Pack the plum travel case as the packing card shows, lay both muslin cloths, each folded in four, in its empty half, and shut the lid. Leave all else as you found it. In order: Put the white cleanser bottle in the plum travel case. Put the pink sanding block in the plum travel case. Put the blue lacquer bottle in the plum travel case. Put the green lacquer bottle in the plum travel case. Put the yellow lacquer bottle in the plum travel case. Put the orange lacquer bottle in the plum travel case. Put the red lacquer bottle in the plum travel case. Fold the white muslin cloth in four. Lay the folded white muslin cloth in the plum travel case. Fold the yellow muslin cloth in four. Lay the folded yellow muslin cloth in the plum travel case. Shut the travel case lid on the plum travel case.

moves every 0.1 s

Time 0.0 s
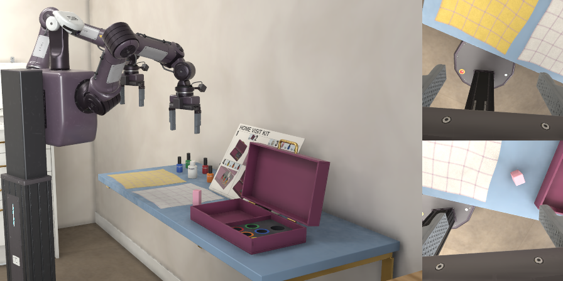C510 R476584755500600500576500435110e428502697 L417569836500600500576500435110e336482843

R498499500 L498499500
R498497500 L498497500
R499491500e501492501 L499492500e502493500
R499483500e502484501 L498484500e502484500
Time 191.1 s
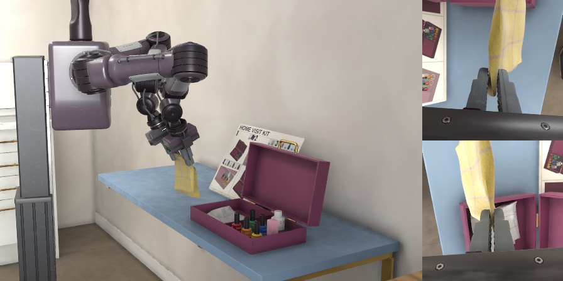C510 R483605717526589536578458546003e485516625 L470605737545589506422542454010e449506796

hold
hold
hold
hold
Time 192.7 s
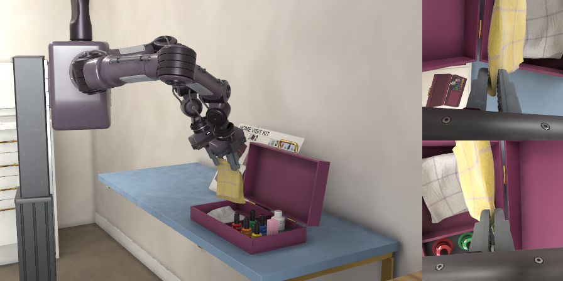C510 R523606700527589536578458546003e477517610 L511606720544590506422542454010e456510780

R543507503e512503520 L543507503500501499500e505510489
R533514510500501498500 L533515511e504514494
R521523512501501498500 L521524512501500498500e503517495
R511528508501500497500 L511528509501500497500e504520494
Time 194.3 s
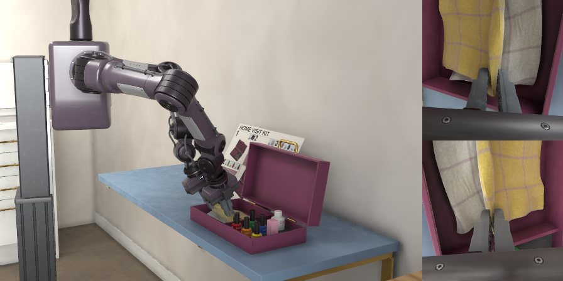C510 R516641691528589536578457545003e477533609 L503641712545589506422543455010e460534767

R483515491 L482515491499500501500
R489509494 L489508495e498512498
hold
hold
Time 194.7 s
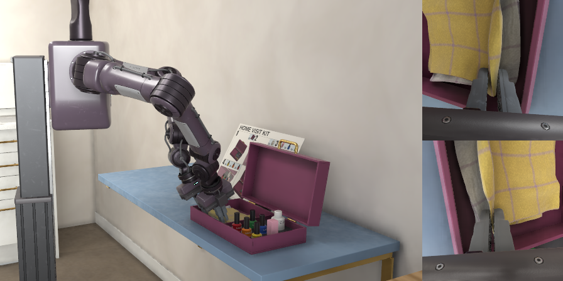C510 R511646688527589537578457545003e475536607 L498646709545589506421542455010e459539766

R499499501
hold
L498499500
hold
L497500501
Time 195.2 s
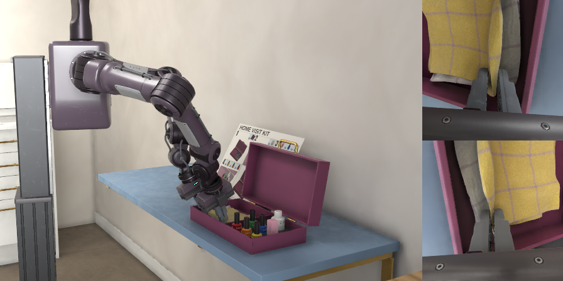C510 R511646688527589536578458545003e475535607 L498646709545589506421542455010e459539766

hold
hold
hold
hold
R499499500499500500517 L499499501500500500510
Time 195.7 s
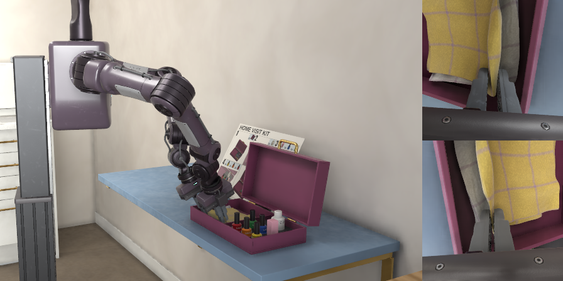C510 R511646688527589536578458545003e475535607 L498646709545589505421542455010e459539766

hold
hold
hold
hold
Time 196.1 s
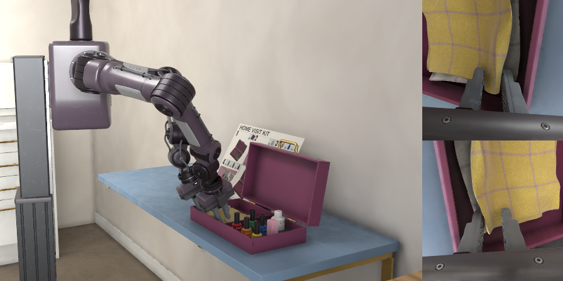C510 R511646688527589536579458546020e475535607 L498646709545589506421542455020e459539766

hold
R498498501 L498497500
R495490499 L495489499
R492480497 L492481497
R490476495 L490477496
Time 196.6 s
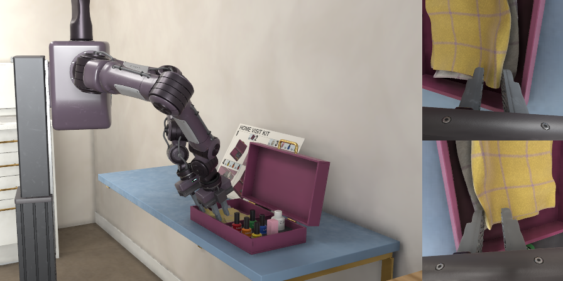C510 R510642688527589536578458546020e473534604 L497642709544589505421542455020e459537767

R491476496 L491476496
R497473499 L493475500499500501500
R504468502499501499520 L496475505497500502519e500484515
R512461504498501499500 L495479511494500505500e497484525
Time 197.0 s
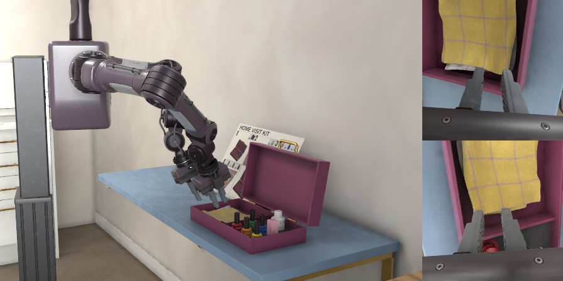C510 R508631686527589536578458545020e470529600 L494632708544590504421541454020e459531771

R520455506498501499500 L492484516492500506500
R526454508497501499500e508481510 L490490521492501506500
R530457509497501498500e513481515 L489495521492501506500
R533459511497502498500e514483518 L490497521493501506500
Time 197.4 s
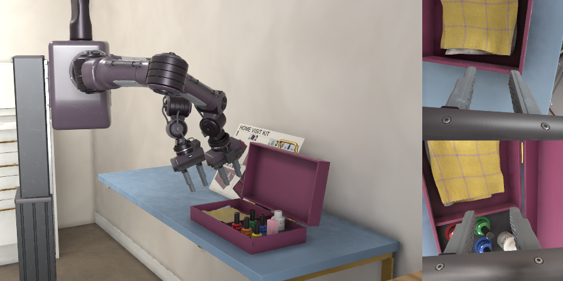C510 R518612689530590532578458546040e472521603 L491626715536593494417528451039e455527787

R535462512e515482522 L490497520493501506500
R536464513497501499500e516483525 L491497519493501505500
R537465515497501498500e517485529 L491497518494500505500
R538467516497502498500 L491498518494500505500
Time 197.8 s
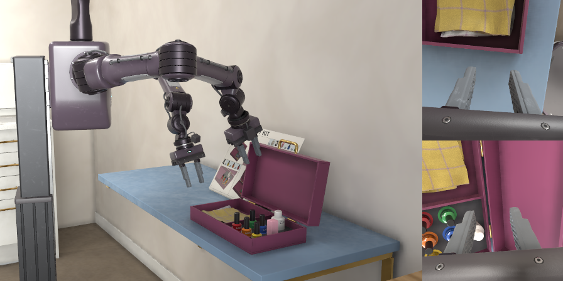C510 R536594695533590528578458546040e479514613 L487625724527595483415515450039e448526801

R539468516497502498500 L492498517494501504500
R540470517497502498500 L492498515494501504500
R539471517497501498500 L492499514495500505500
R533479514498501498500 L493503514495500504500
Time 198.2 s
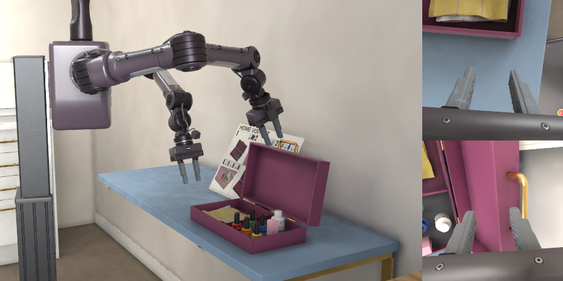C510 R554581702535591523579458546040e485508628 L484625731520594474414504449039e441526810

R526487511498501498500 L494506512496501503500
R514494506 L496505507
R503498501 L498501502
hold
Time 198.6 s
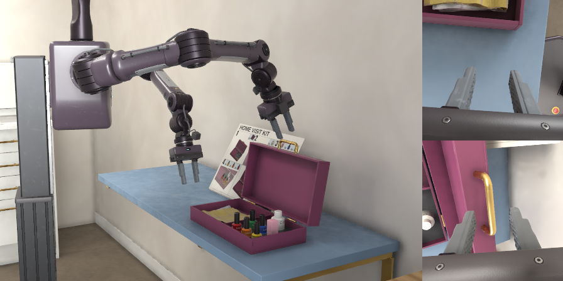C510 R562578706537591521578458546040e487507636 L482627735517594470413500450039e438527814

hold
hold
hold
R499500501 L500500501
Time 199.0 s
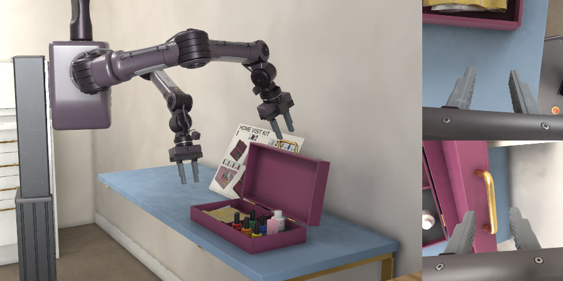C510 R562578705537591521578458546040e487507636 L482626734517594471413500450039e438527814

L501500501
hold
R498499500
hold
hold
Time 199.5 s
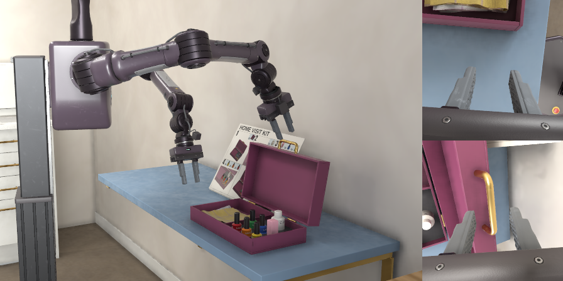C510 R562578706537591521578458546040e487507636 L483627735517594471413500450039e438527813

R502508502
R506517503e504507512
R507521503
R507517504501500500500
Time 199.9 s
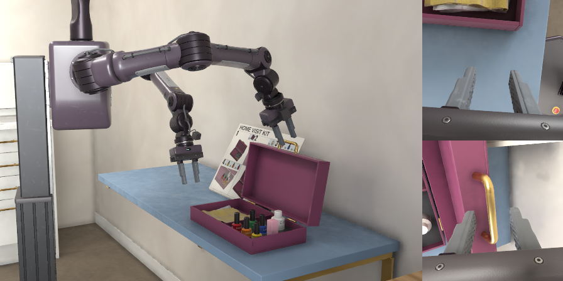C510 R564583706537591521578458546040e488509639 L483627735517594471413500450039e438527813

R503511502
L498499500
hold
R498498500500500500460
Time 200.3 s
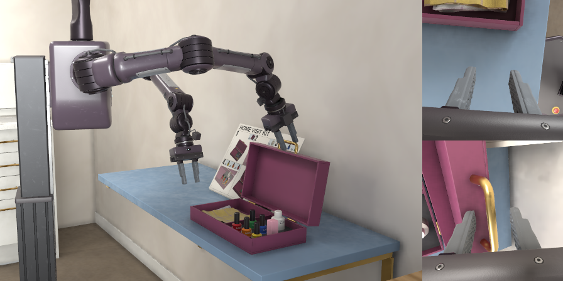C510 R566587707537591521578458545040e488511640 L483627735517594471413500450039e438527814

hold
hold
hold
hold
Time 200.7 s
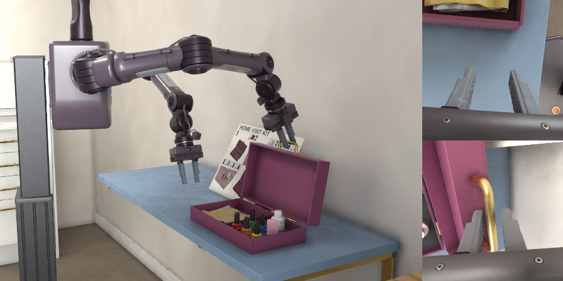C510 R566587707536591521578458545013e488511640 L483627735517594471413500450039e438527814

hold
hold
hold
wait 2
R487496493499500502500
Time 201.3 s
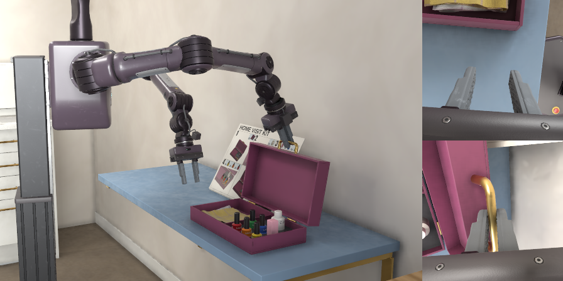C510 R565587707536591521579458545009e488511640 L483627735517594471413500450039e438527814

R474493486497500504500
R462494479496500506500
R456496476496500507500
R454501475495500508500e492495479
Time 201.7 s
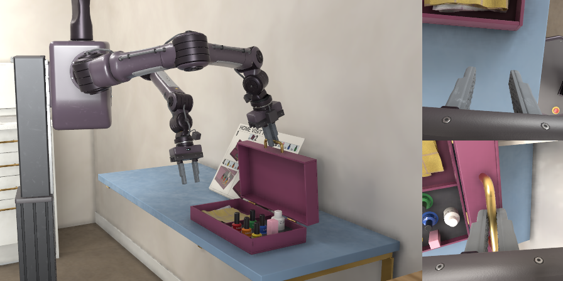C510 R549585698529594516582467547009e485508629 L483627735517594471413500450039e438527814

R455506475495500509500e492495482
R456511476495500509500
R458514477496500508500
R459518478496500508500
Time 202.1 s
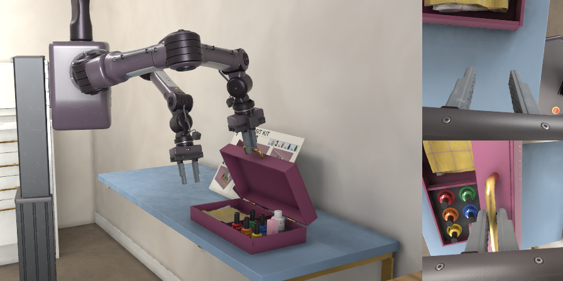C510 R533589688519598511584478549010e481508619 L483627735517594471413500450039e438528814

R460522478496501508500e495503489
R462526479496501508500e496499494
R464529481496501508500e498504495
R467532482496501509500e501511498
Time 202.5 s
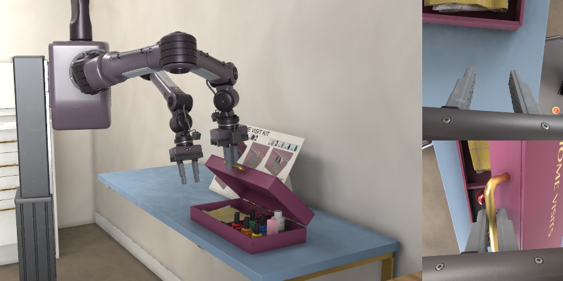C510 R515602678507600503586492551010e478509613 L483626735517594471413500450039e438527814

R470535484496501509500
R474536486496501508500
R478536488496501507500
R482534491497502506500
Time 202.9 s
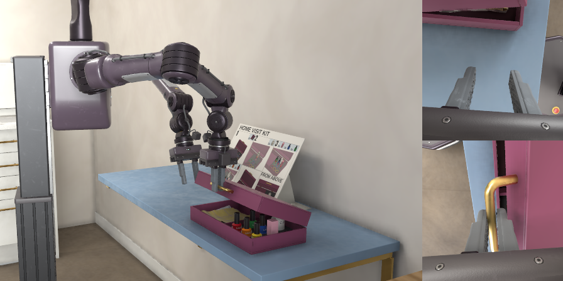C510 R504619672496600497586505551010e479516613 L483627735517594471413500450039e438528814

R486530493497502505500
R489526495498501504500
R492522497498501504500
R494518498498501504500
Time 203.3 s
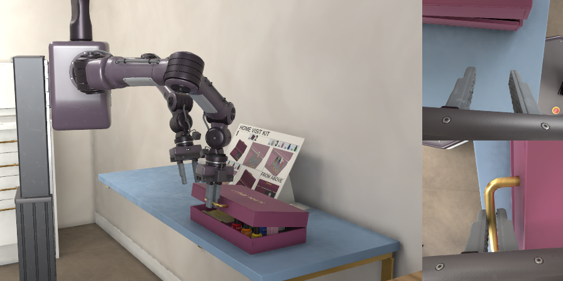C510 R501629670490599494586511550009e482522616 L483627735517594471413500450039e438527814

R495516498499501503500
R496513499499501502500
R497510500499501502500
R498508500
